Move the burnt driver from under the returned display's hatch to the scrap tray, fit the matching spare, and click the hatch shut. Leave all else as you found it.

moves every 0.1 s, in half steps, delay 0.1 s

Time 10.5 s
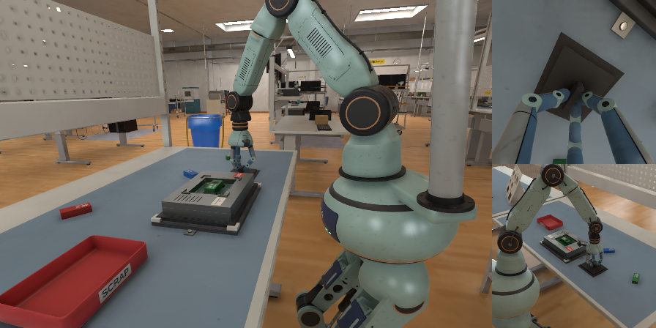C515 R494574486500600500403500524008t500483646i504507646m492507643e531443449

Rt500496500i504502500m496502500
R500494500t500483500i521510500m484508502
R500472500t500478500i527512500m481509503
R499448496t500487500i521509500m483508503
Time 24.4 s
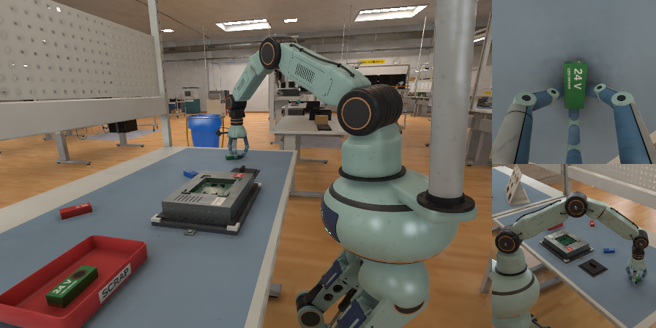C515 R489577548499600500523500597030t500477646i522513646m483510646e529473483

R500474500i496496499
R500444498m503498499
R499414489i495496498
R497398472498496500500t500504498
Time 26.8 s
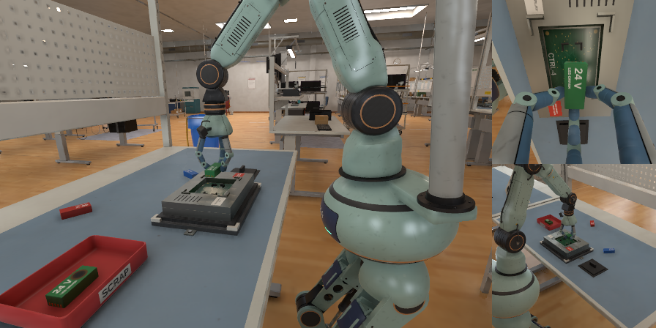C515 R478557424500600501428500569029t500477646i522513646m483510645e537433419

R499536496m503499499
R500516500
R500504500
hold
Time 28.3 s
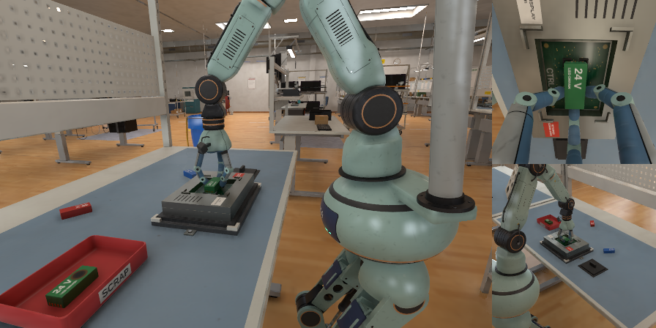C515 R478565423500600500427500568029t500477646i522513646m483510645e532436420

R500508500
hold
hold
hold
R500504500t500503499i497498499m502499500
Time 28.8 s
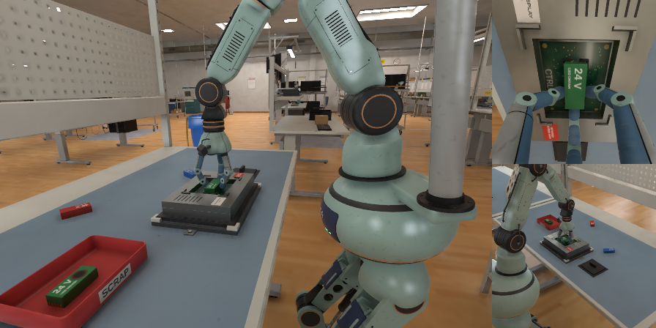C515 R478566423500600500427500568029t500477646i522513646m483510645e532436420

R500508500t500501500i499500500m501500500
Rt500498500i502501500m498501500
R500498500t500495500i504502500m496502500
R500476500t500492500i507503500m491505500
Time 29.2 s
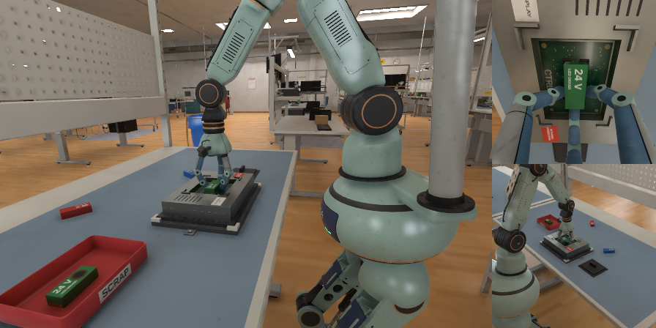C515 R478567423500600500427500568034t500475646i523515646m482511646e531436420

R502452507500498500500t500493500m491505500
R510446542500490500500i502500500
R519454579498480500500m497502501
R527472606498476500500
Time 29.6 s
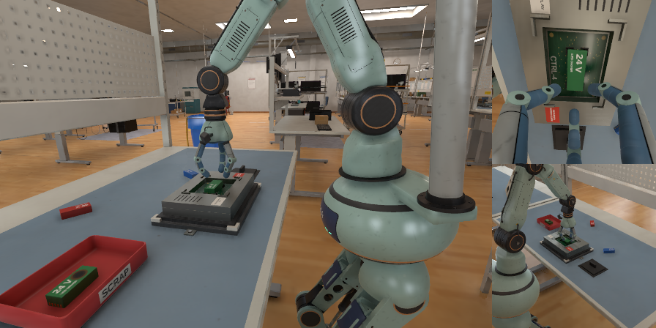C515 R481556435500600499420501561048t500468646i528516646m473516646e539432422

R531490617500474500500
R532500621502472500500
R532502621502472499500
R532502621502474499500
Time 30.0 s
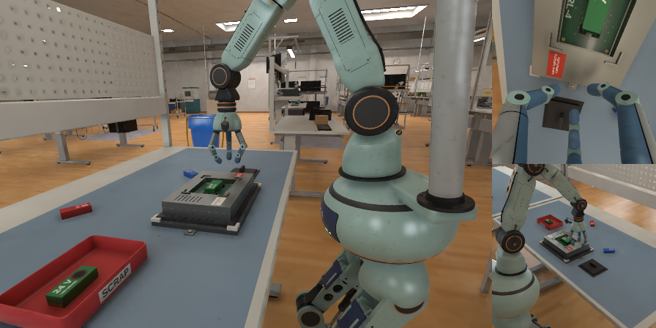C515 R487555458500600499411500545048t500468646i528516646m473516647e541432430

R530506619502474499500
R531518615502472500500
R526532601502474500500
R517546566502484499500
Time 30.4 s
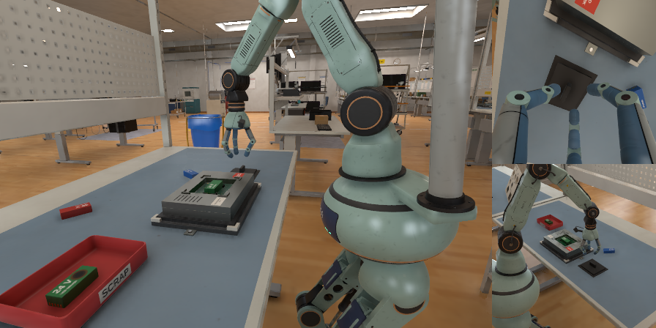C515 R494560484500600499403500526048t500468646i528516646m473516647e539435441

R509550531
R501534511
R501516502
hold
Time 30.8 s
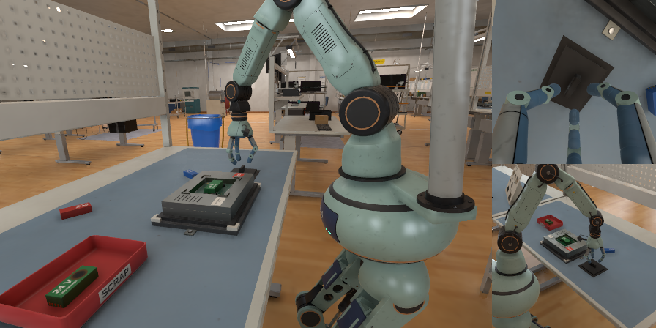C515 R494566486501600499403501525048t500468646i528516646m473516647e535439446

R500502500
hold
hold
R500508498t500504500i496498500m504497500
R503518497500498502500
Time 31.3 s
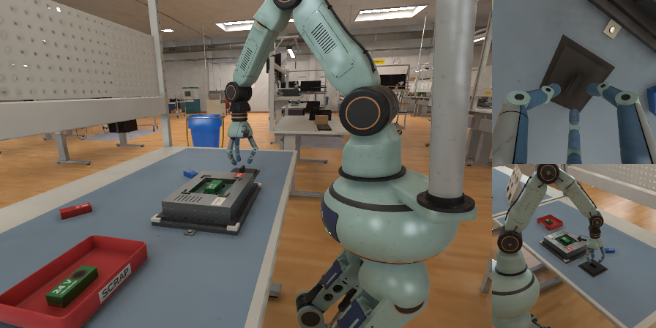C515 R494567486500600500403500525044t500470646i526515646m474515647e535439446

R502528499t500504500i496498500m504497500
R502530500t500504500i496498500m505497500
R500528500t500504500i496498500
R500522500t500504500i496498500m505497500
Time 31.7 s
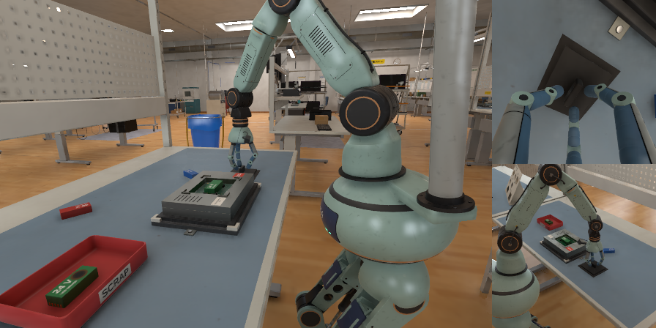C515 R494573486500600499403500524034t500474646i522513646m479512647e532442448

R500512500t500504500i496498500m505497500
Rt500504500i496498500m505497500
Rt500504500i496498500m505497499
Rt500504500i496498500m505497499
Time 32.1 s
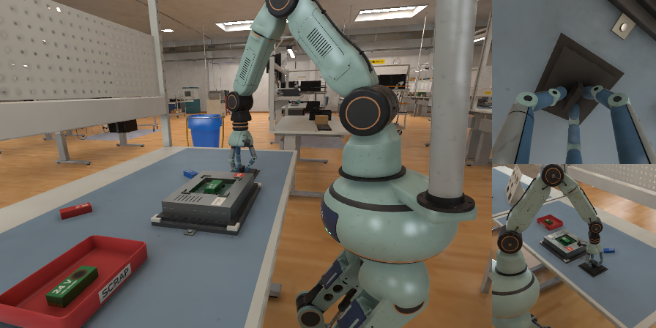C515 R494574486500600500403500524023t500480646i517510646m484509647e531443449

Rt500504500i496497500m505497500
Rt500504500i496497500
Rt500499500i496497500m499500500
Ri496497500
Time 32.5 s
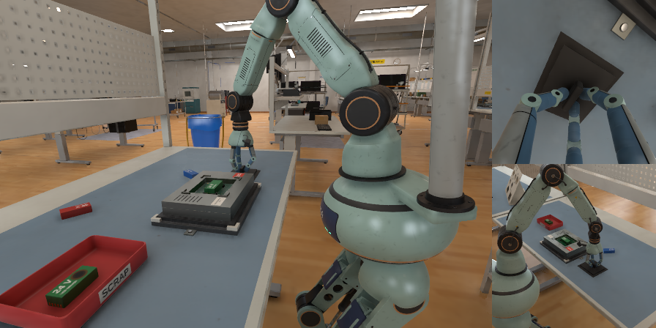C515 R494574486500600500403500524016t500482647i513508647m487508647e531443449

Ri495497500
Ri495497500
Ri494497499
Ri494496499
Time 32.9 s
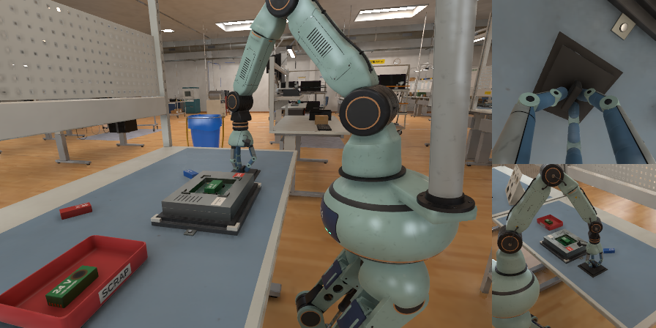C515 R494574486500600500403500524015t500480647i508506648m486508647e531443449

Rt500502499i497497498m502499499
Rt500505498i495496496m505497497
hold
Rm504498499
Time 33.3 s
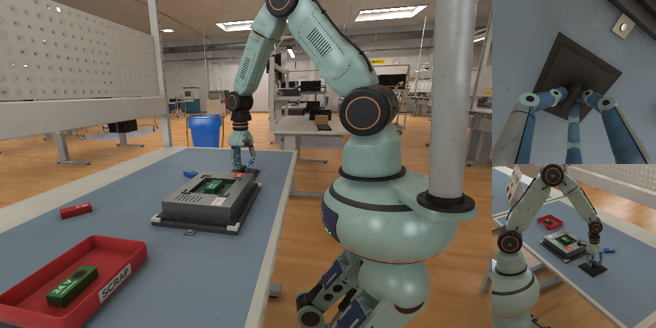C515 R494574486500600500403500524010t500481646i506505646m489506645e531443449

R500494500
R500472500m501499500
R498446500
R498416493
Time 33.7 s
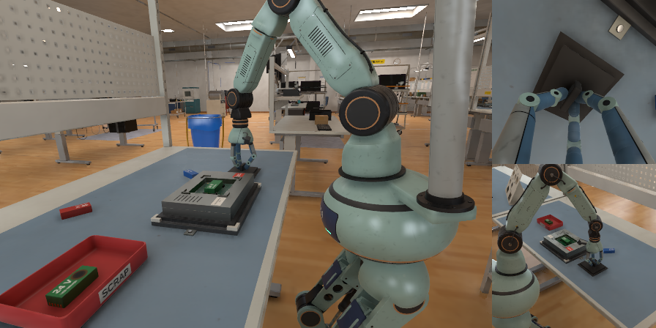C515 R494569486500600500403500524010t500481646i506505646m490506645e534440446

R496396483
R486408449
R474436415
R467468393
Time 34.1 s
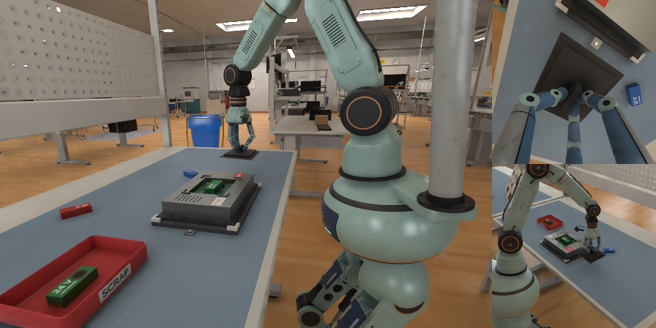C515 R491550475499600500403499524010t500481646i506505646m490506645e544432434

R464490382i498495498
R464500378
R463502375
R463502377
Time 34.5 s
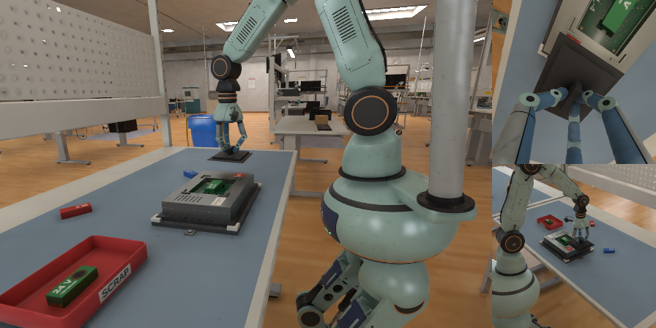C515 R483549446500600501403500524010t500481646i506505646m490506645e545430425

R464502380
R464506380
R467514391498500500500
R478528422
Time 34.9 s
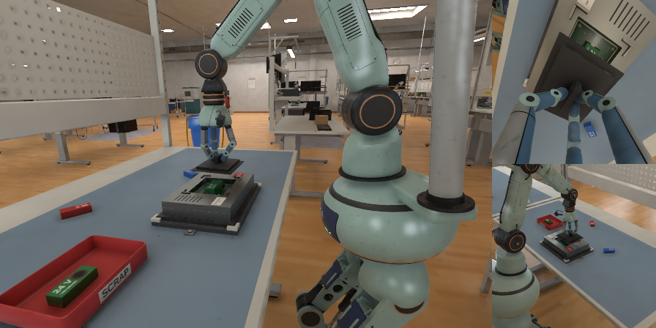C515 R476551422500600501403500524010t500481646i506505646m490506645e542431419

R488538458
R496530484
R499516496
hold
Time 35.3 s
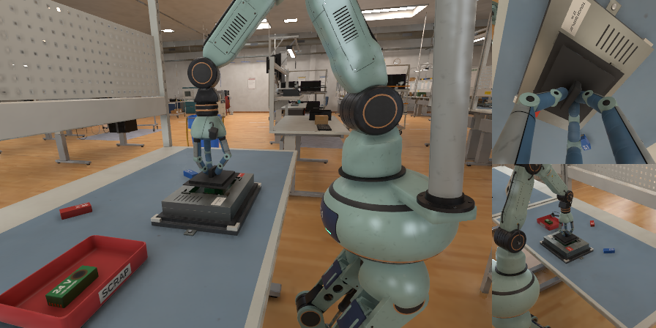C515 R475556419500600500403500524010t500481646i506505646m490506645e537433418

hold
Ri498496499m500498499
hold
hold
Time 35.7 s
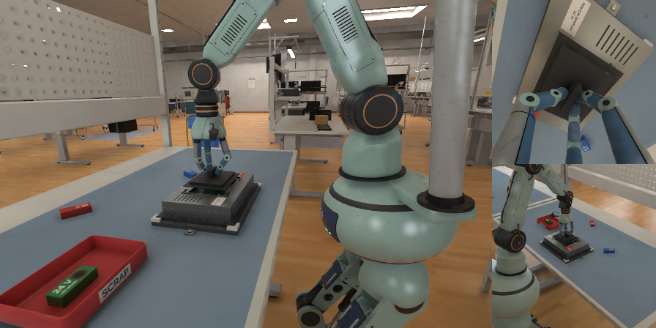C515 R475556419500600500403500524010t500481646i506505647m490505645e537433418

R500506500500500498500
R500512500503498495500
R500512500
R500510500
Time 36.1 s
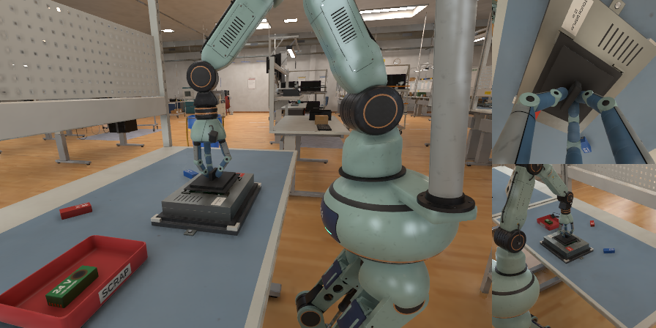C515 R475558419502600501403502523010t500481646i506505647m490505645e535434418

R500510500
R500512500
R500510500
hold
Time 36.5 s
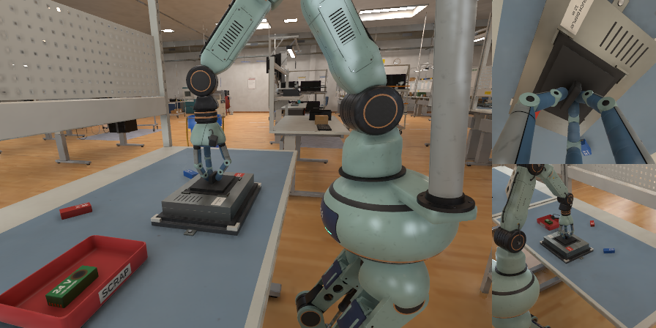C515 R475560419502600501403502523010t500481646i506505646m490505645e533435418

hold
R500494500
R500486500
R500484500
R500488500i498495498m500499500
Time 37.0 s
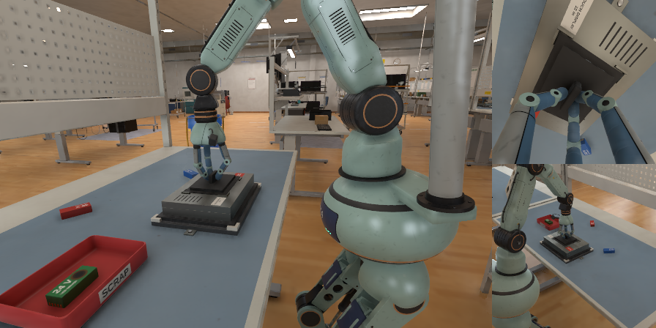C515 R475558419502600501403502523010t500481646i506505647m490505645e535434418

R500494500
hold
hold
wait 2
R498498500498500501500
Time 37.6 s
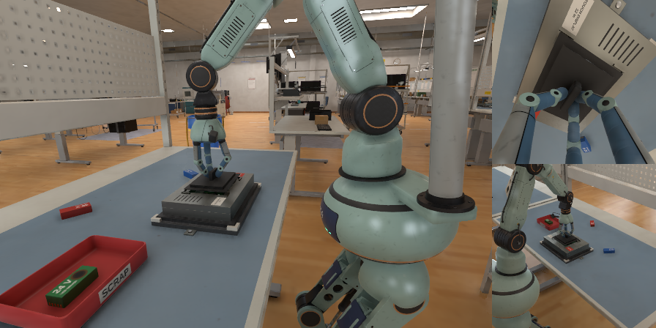C515 R475557419502600501403502523010t500481646i506505647m490505645e535434418

R498500501495500503500
R500504502495498503500
R502508500
R502512500
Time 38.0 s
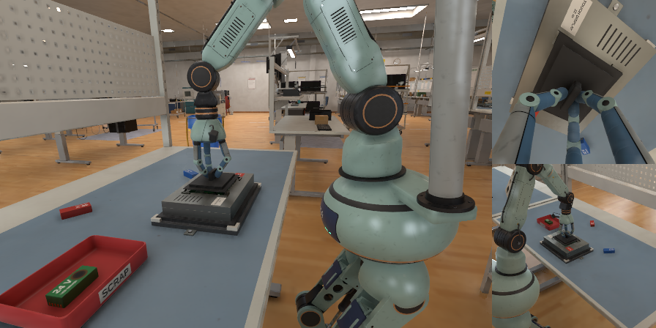C515 R475558419501600498403501522010t500481646i506505647m490505645e535434418

R500512500
R500508500
R500504500
R500502500
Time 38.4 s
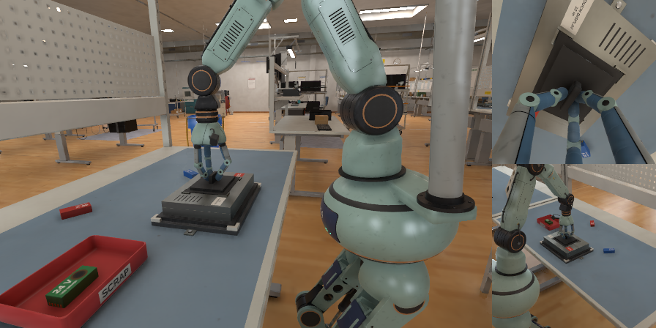C515 R475560419501600498403501522010t500481646i506505647m490505645e534434419

hold
hold
R500508500t500509496i493491494m505495497
R500518500t500514494i486487489m512491492
R500522500t500518492i483485486m516489489
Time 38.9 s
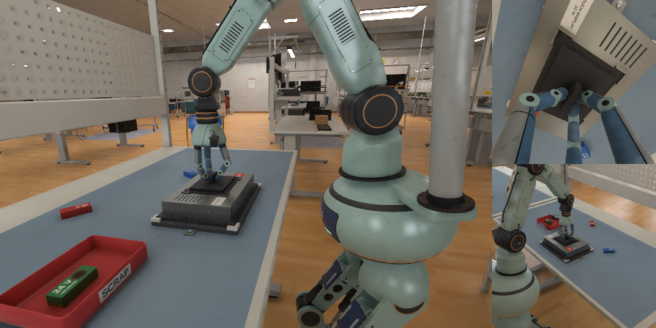C515 R475561419501600498403501522007t500482646i504504645m492504644e533435419

R500526500t500517492i482488486m516491489
R500526500
R500522500t500516493
R500512500
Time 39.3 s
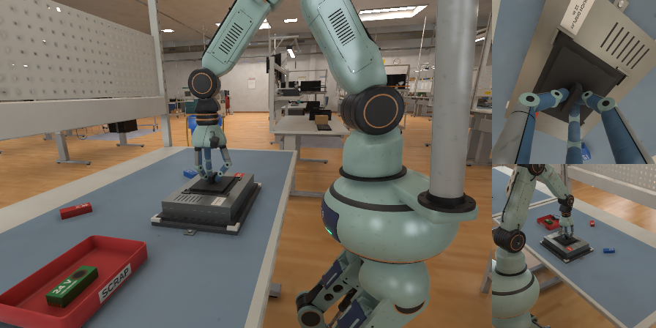C515 R475561419501600498403501522006t500483645i504505645m493505643e533435419

R498500500
R500496500
R500492500
hold
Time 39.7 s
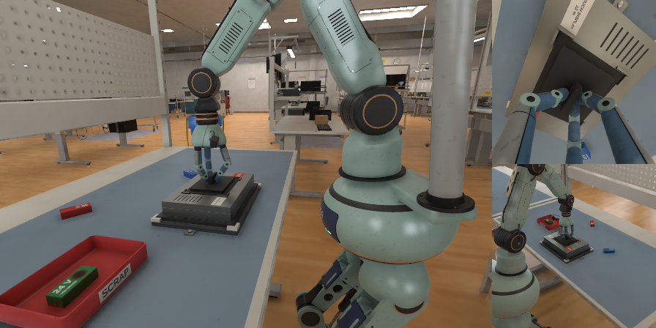C515 R475560419501600498403501522006t500482646i504505645m493505644e534435419

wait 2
R498496500t500508496i491493493m508495495
R498498500t500500499i499500500m501500500
Rt500498500i502501500m498501500
Rt500497500i503502500m497502500
Rt500491500i514507500m490506501
R502496500t500476500i526513501m478512502
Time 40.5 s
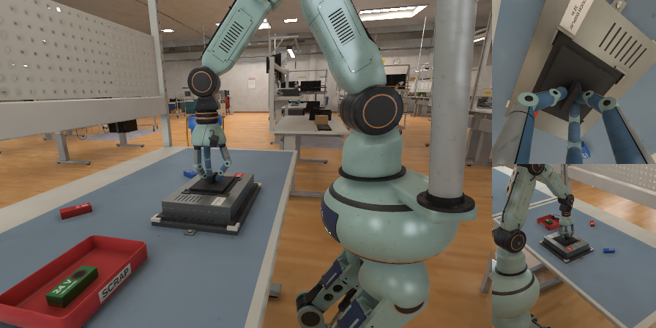C515 R475560419501600498403501522013t500478646i507507645m490507644e534435418

R502476500502500500500t500468500i534518501m469517502
R502448500t500465500i536519501m465520502
R508418500502500500500t500464500i536520500m464520501
R518400500t500476500i531517499m469518499
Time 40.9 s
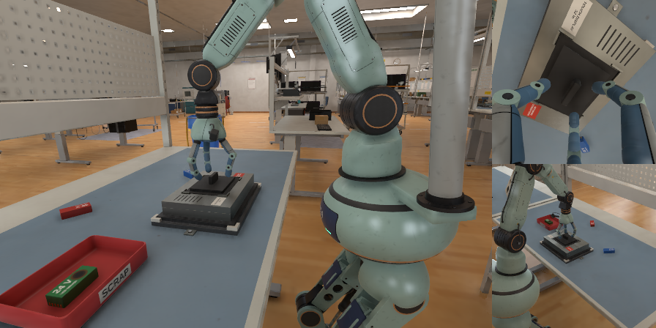C515 R475552419500600499403500522094t500440647i545527648m455526648e542431418

R533398500
R542406498t500493499
R537432499m497502500
R525458500t500498500
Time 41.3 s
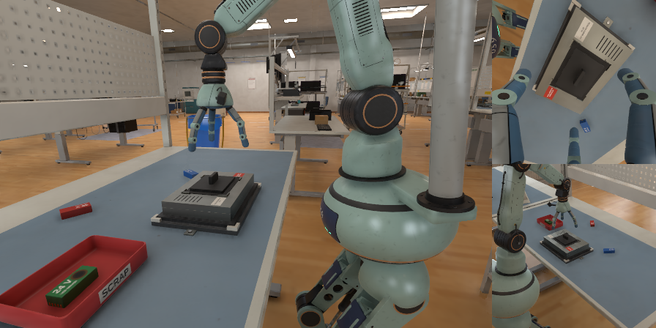C515 R483530419499600500403499522142t500418646i570541647m430541646e559425418

R512480501
hold
hold
hold
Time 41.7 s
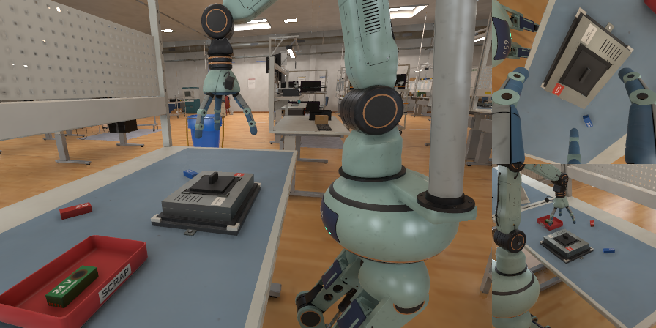C515 R485527419500600500403500522142t500418647i570541647m429541647e561425418

hold
hold
hold
hold
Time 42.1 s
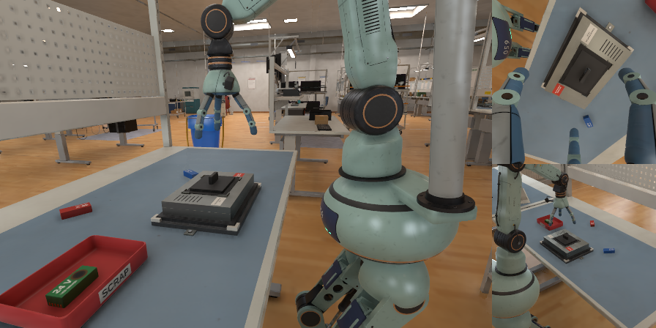C515 R485528419500600500403500522142t500418647i570541647m429541647e561425418

hold
hold
hold
hold
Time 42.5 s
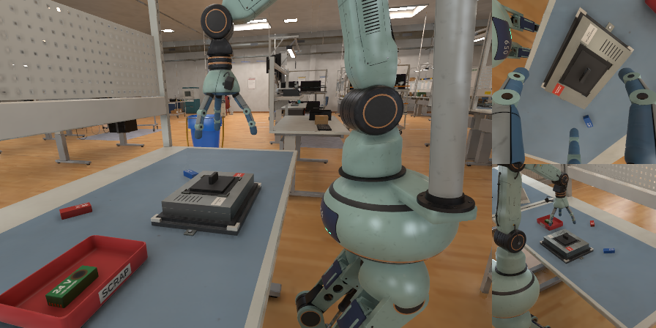C515 R485528419500600500403500522142t500418647i570541647m429541647e561425418

done
